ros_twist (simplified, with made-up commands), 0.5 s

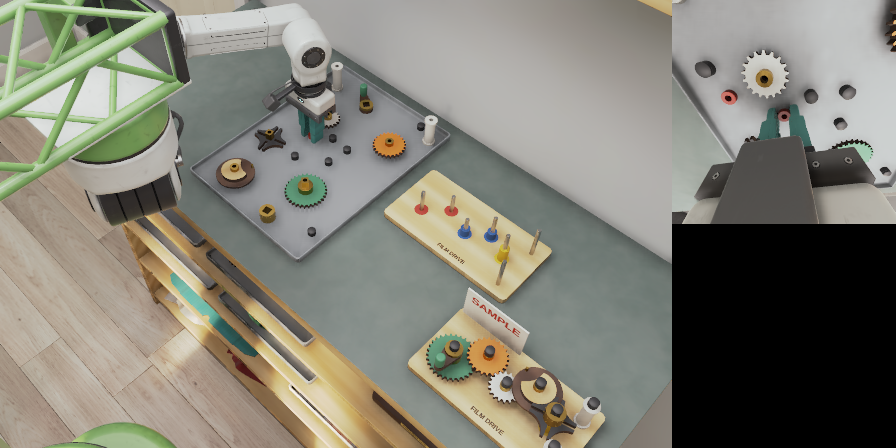R 788 152 839, 0 0 -100, 0 -100 0, 18. Base. Camera 87 -632 1916, 42 43 -80, 70 -71 -2

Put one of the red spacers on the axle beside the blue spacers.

twist: {linear: {x: 0.001, y: -0.009, z: 0.030}, angular: {x: 0.00, y: 0.00, z: 0.00}}
gripper: {position: 0.000}
cmd_vel: {linear: {x: 0.000, y: 0.000}, angular: {z: 0.000}}
